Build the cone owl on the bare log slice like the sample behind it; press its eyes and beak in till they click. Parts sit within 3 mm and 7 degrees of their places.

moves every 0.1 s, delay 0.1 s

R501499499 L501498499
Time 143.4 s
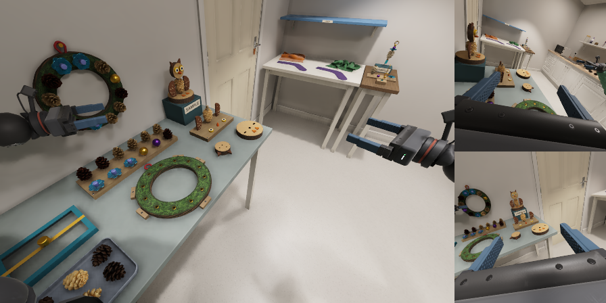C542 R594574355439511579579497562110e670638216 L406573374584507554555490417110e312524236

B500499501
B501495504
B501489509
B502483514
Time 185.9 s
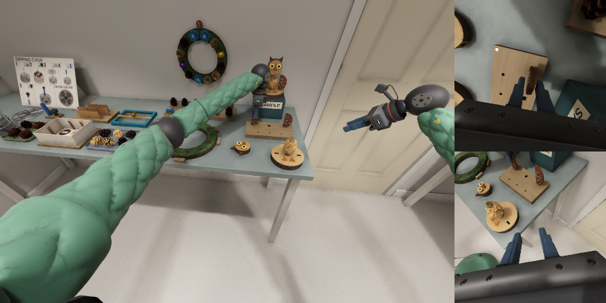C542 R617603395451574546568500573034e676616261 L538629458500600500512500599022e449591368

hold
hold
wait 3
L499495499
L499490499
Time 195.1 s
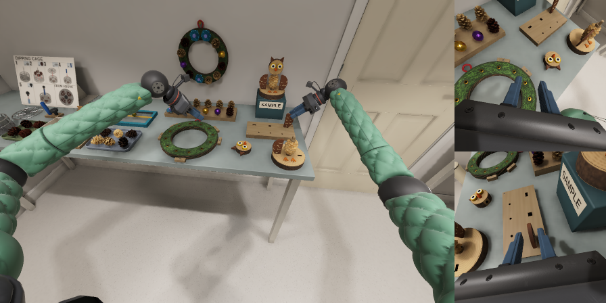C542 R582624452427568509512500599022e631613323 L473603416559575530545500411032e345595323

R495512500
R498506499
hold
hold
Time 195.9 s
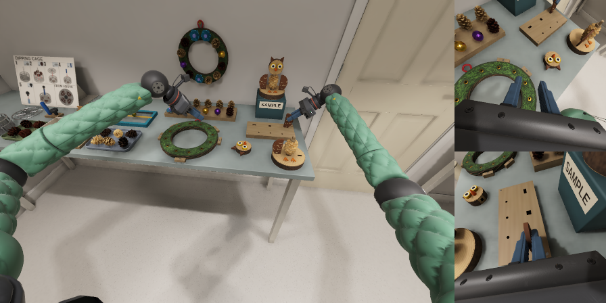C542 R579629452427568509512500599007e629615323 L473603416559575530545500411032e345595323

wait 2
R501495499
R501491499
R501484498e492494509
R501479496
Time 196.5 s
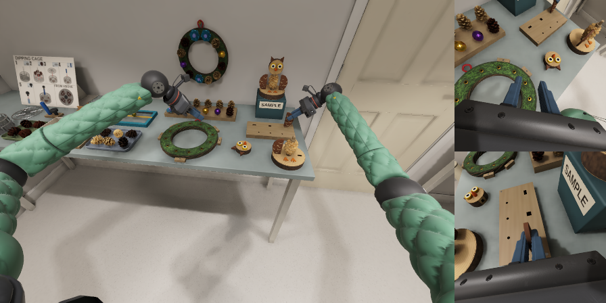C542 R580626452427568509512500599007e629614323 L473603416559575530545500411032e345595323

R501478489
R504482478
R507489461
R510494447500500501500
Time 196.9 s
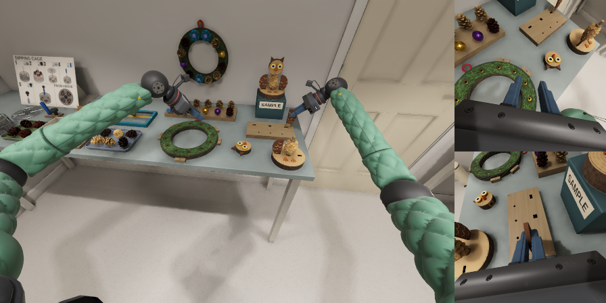C542 R581620443427568509512500599007e636616317 L473603416559575530545500411032e346595322

R511497441
R511498440500500501500e527522458
R509500441e524520458
R508501446499500500500e521516461
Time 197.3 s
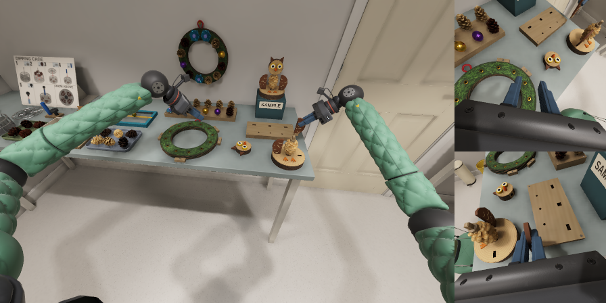C542 R585619420427568510513499599007e650625298 L473603416559575530545500411032e345595323

R507502461
R504503476
R502501489500500501500
hold
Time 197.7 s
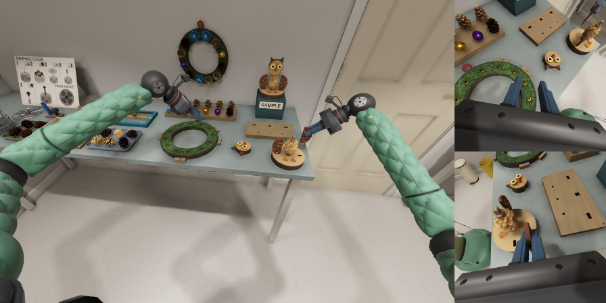C542 R587620409427568510513500599007e655628289 L473603416559575530545500411032e345595323

hold
hold
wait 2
R499499499
hold
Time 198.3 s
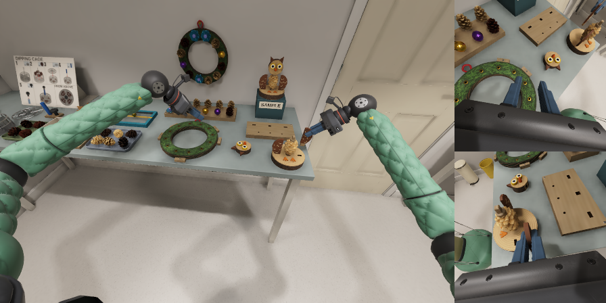C542 R587621409427567510514500599007e655628288 L473603416559575530545500411032e345595323

hold
R500498499
hold
R499498497
R495500486
R491501475
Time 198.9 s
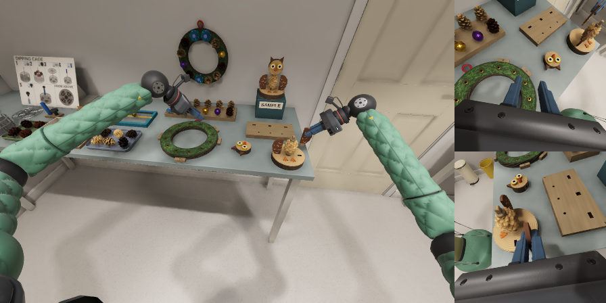C542 R586621408427567510514500599007e655628288 L473603416559575530545500411032e345595323

R489501471
R490501474
R493501482
R495500489
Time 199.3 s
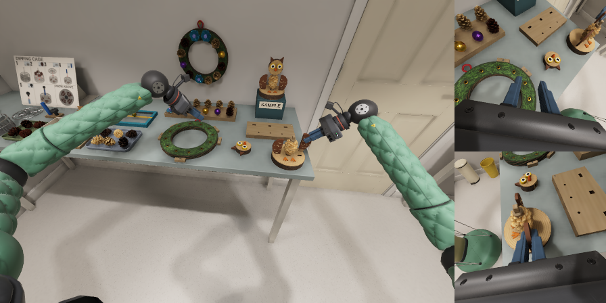C542 R582622397427568511514500599007e659631279 L473603416559575530545500411032e345595323

R498502494
R500505497
R500507499
R500507499
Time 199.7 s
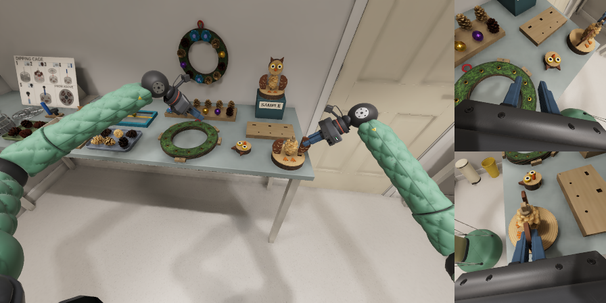C542 R581623395427567510514500599007e659632278 L473603416559575530545500411032e346595323

R500509499
R500512499
R500507499
hold
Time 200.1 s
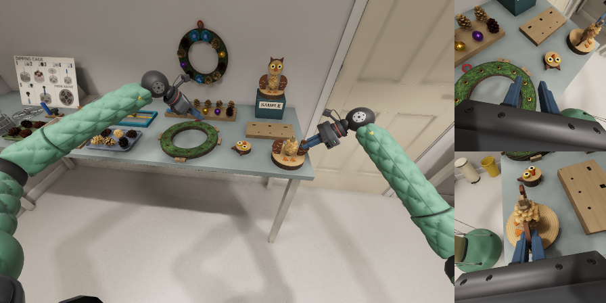C542 R581627396427567510514500599007e659633277 L473603416559575530545500411032e345595323

R500500499
hold
R500500499500500500525
hold
hold
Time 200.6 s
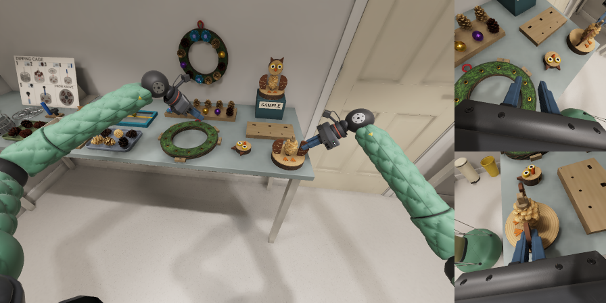C542 R581628396427567510514500599007e659633277 L473603416559575530545500411032e346595324

hold
hold
hold
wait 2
R506492498 L509504498501498499509
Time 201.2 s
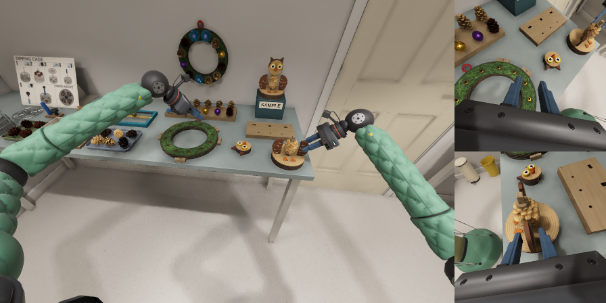C542 R581628396427567510514500599032e659633277 L473603416559575530545500411032e345595323

R512484497e501496505 L520510497501497499540
R521474497500501500500e505491504 L535519495501495499540
R528468497500504499500e510486501 L545524494501494499540
R536466498499513498500 L552529493501493499526
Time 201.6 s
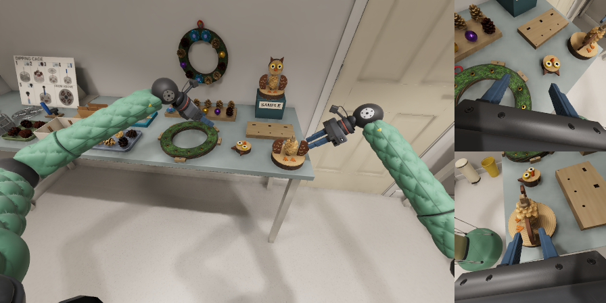C542 R589619395428568512516500599032e662629276 L486610415558573535551500414096e352601328

R541469499498522497500 L553530492501492499500
R545473500498529496500 L553530492501492498500
R544475501498532496500 L551528493501493498500
R540478501499528496500e516485484 L545529494501494499500
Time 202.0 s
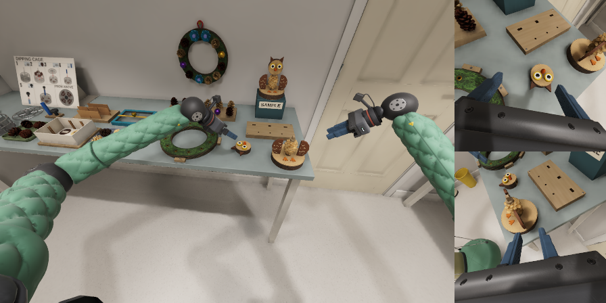C542 R607608395440572535552501585032e672620266 L508623413556572542560500420102e368614335

R533481501499521497500e510489491 L537527496501495499500
R522487500499512498500 L523522498501496499500
R512491500 L512516499
R504495499
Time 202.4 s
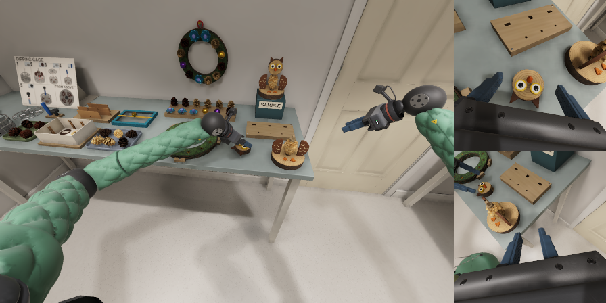C542 R617603396451574545568501573032e676616262 L519633412554571546565500424102e377622336

R500497499 L499501499
hold
hold
hold
hold
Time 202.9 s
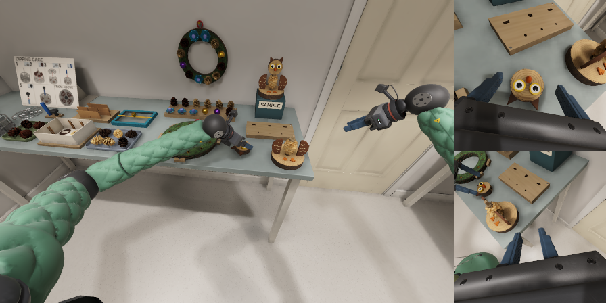C542 R618602396451574545568500573032e676616262 L519634412554571546564500424102e377622336

L498498500
R498498499 L497498500
R497498499 L497498500
hold
hold
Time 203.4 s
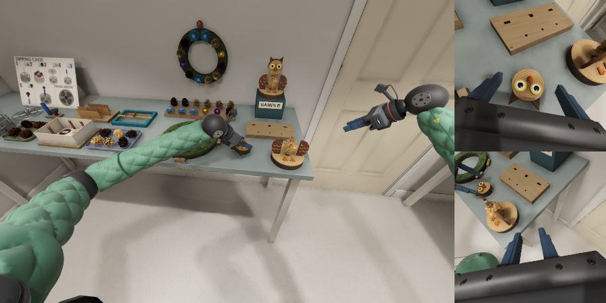C542 R617602396451574545568500573032e676616262 L519634412554571546564500424102e377622336

L499500499500500500494
L500506500
L502514501500500500494
L503520502e507507499
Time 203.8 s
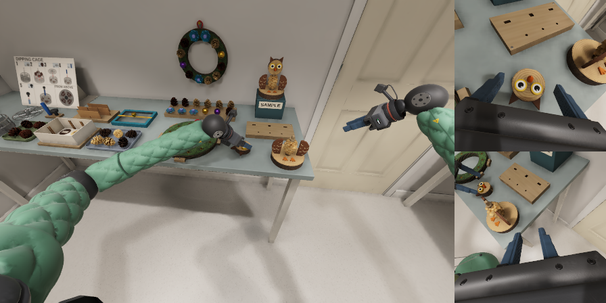C542 R617602396451574545568500573032e676616262 L519636413554571546564500424092e377623336

L503523503
L502517502
L501509501
L500503500
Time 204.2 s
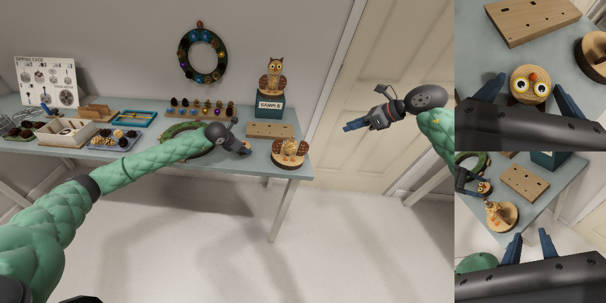C542 R617603396451574545568500573032e676616262 L520644414554571546564500423092e378626335

L500500499
hold
L499498499500500500466
hold
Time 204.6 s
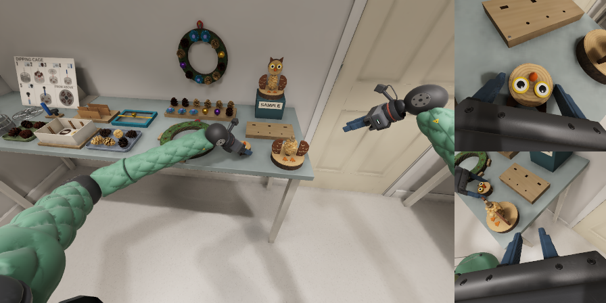C542 R617603396451574545568500573032e676616262 L521645414554571546564500424092e379626334

hold
hold
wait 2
L499492499
L500485499
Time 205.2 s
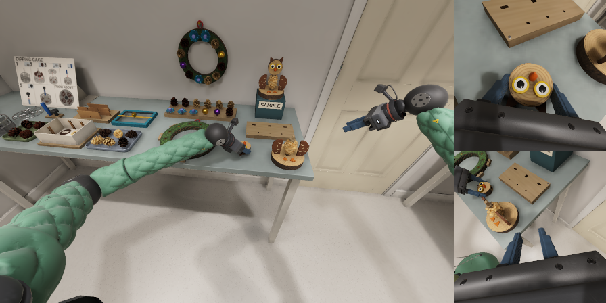C542 R617603396451574545568500573032e676616262 L521645414554571546564500424074e379626334

L501475498501502502500
L504469497503506505500
L510467494507512511500
L517470491510518516500
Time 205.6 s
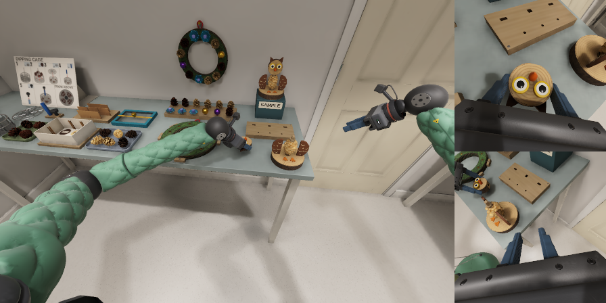C542 R617603396451574545568500573032e676616262 L522635413553572545560506420074e381619340

L521472489511523521500
L521474489512525523500
L521477489513525523500
L521479489514525523500
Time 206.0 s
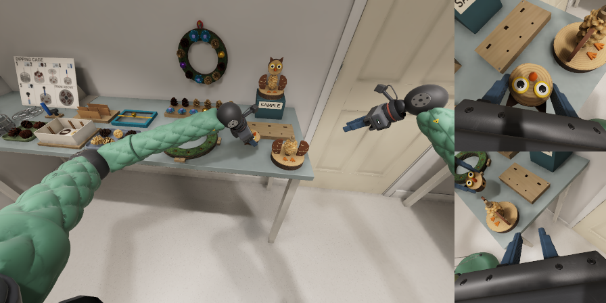C542 R617603396451574545568500573032e676616262 L531624409544580542525534409074e390604353

L522480489513525523500
R499498499 L522480490513525523500
L522480490513525523500
L522480490513525523500
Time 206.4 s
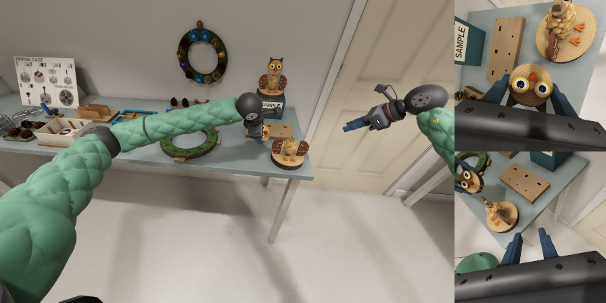C542 R617603396451574545568500573032e676616262 L539618406533584544483550415074e399593361

L521481490513524523500
L521481490513524523500
L522482490514525524500
L523482491513525523500
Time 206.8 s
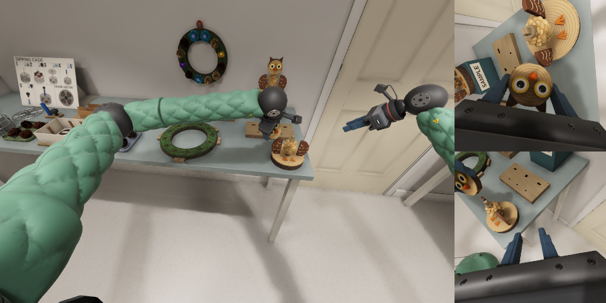C542 R617603396451574545568500573032e676616262 L549610402520584550439551440074e412576369

L523482490513526524500
L523484490513525523500
L523486490514525523500
L523489491513524522500
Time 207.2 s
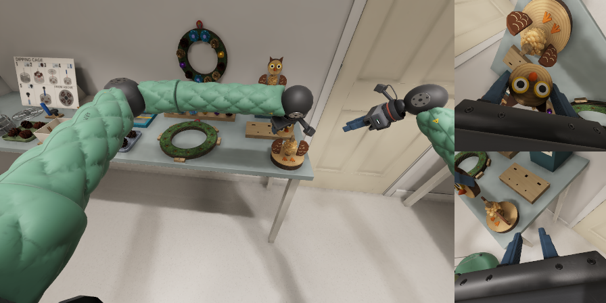C542 R617603396451574545568500573032e676616262 L560603398512578561406529482074e429555373

L520493492511521520500
L516498494509517516500
L509503496506511510500
L503505497
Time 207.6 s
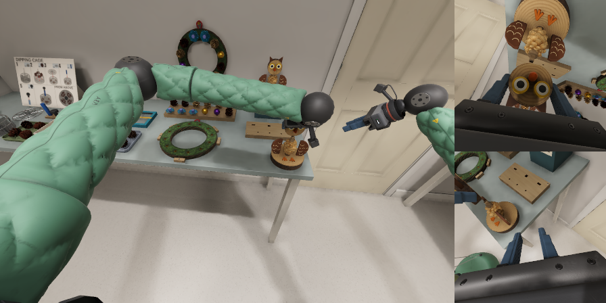C542 R616603396451574545568500573032e675616262 L568602396510571570401503512074e438546374

hold
L499500499500501500500
hold
hold
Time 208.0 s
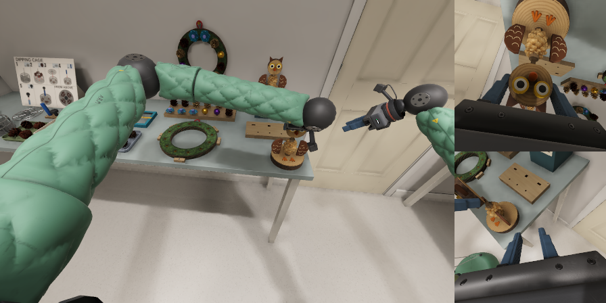C542 R616603396451574545568500573032e675616262 L568604395511571570401500515074e439546374

hold
hold
L500500505
L501502511
L500504509
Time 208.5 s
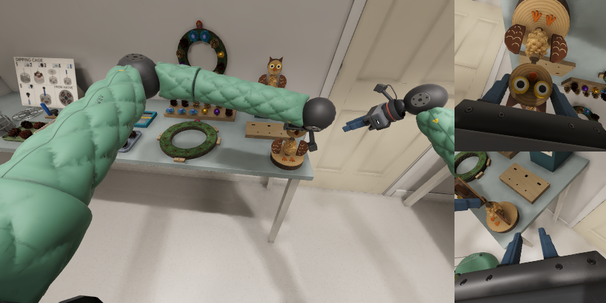C542 R616603396451574545568500573032e675616262 L569604396511571570401500515074e439546374

L499504503
L499505499
L499506498
L499509499
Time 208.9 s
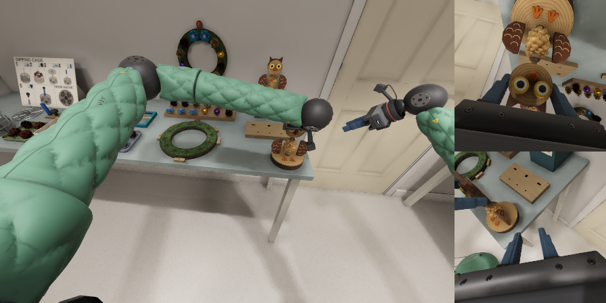C542 R616603396451574545568500573032e675616262 L569607399511571570401501515074e439548374

L499510499
L499507499
hold
hold
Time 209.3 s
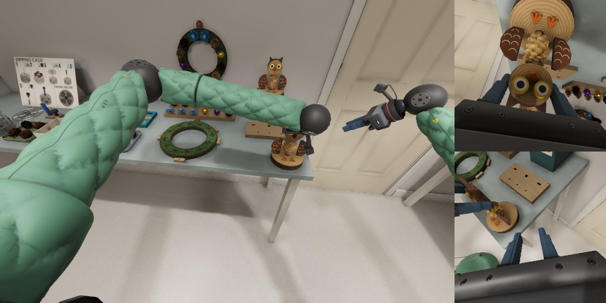C542 R616603396451574545568500573032e675616262 L569610399511571570401501515074e439550374

hold
L499498499500500500500
hold
hold
hold
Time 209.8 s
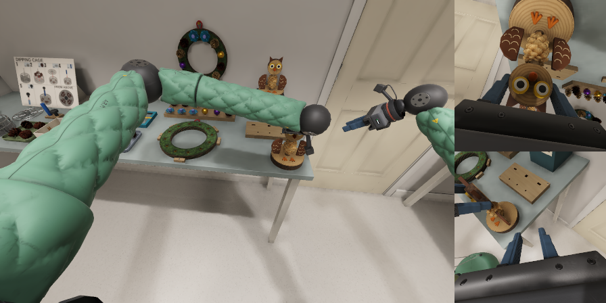C542 R616603396451574545568500573032e675616262 L569610399511570570401500515074e439549374

L499499499500500500528
hold
hold
hold
hold
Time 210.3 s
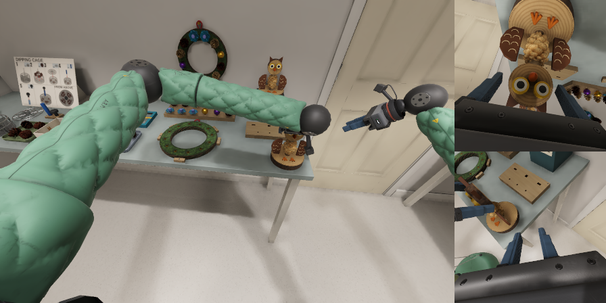C542 R616603396451574545568500573032e675616262 L569610399511570570401500515102e439550374

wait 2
L497492493
L496486486
L494476478
L490470473500502500500
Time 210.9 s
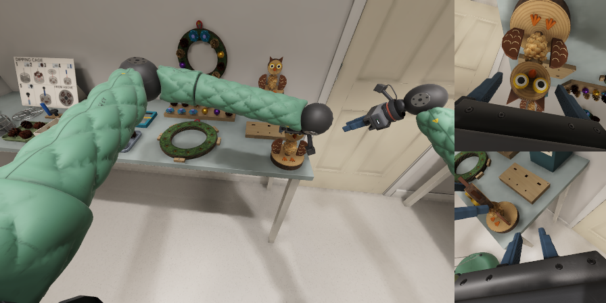C542 R616603396451574545568500573032e675616262 L568607395511570570401500515102e439548374

L480470478500508500500
L468475488500515500500
L456480498499521500500
L451484504499524499500
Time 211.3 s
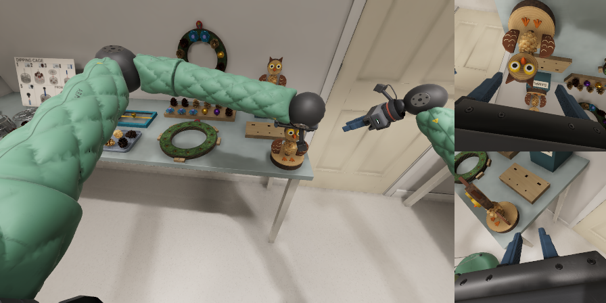C542 R616603396451574545568500573032e675616262 L559596388521570568404500529102e427541373

L454487506500521499500
L464490504500515500500
L476492502500508500500
L487495500500503500500
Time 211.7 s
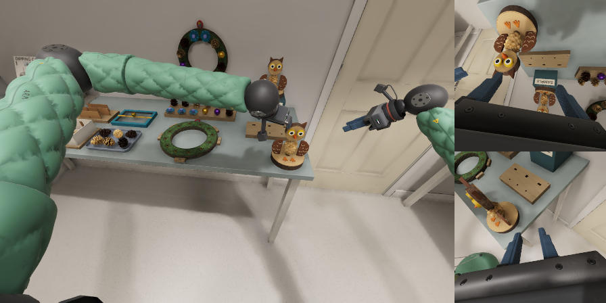C542 R617602396451574545568500573032e677616262 L543591390539570560416501554102e399539366

L494498500
hold
hold
hold
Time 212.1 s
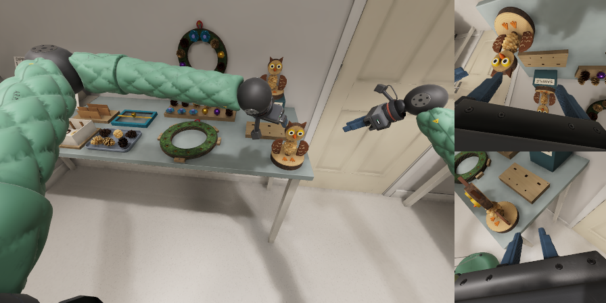C542 R617603396451574545568500573032e676616262 L540591390539570559416501555102e393539364

L498498499
hold
hold
hold
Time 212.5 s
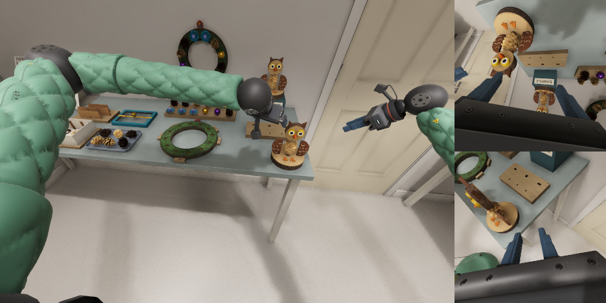C542 R617603396451574545568500573032e676616262 L540591390539570559416501555102e393539364

hold
hold
hold
hold
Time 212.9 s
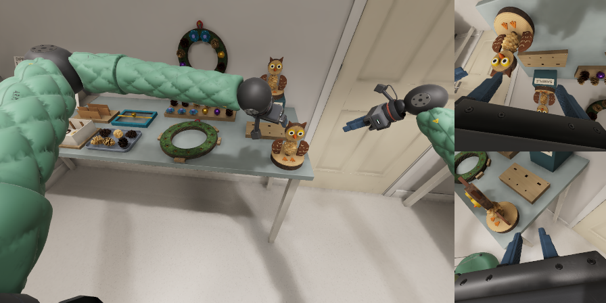C542 R617603396451574545568500573032e676616262 L540591390539570559416501554102e393539364

hold
hold
hold
hold
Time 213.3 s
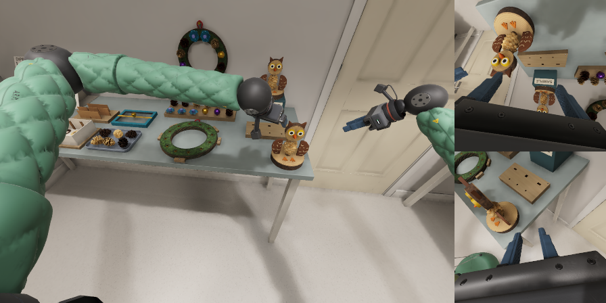C542 R617603396451574545568500573032e676616262 L540591390539570559416501554102e393539364

done
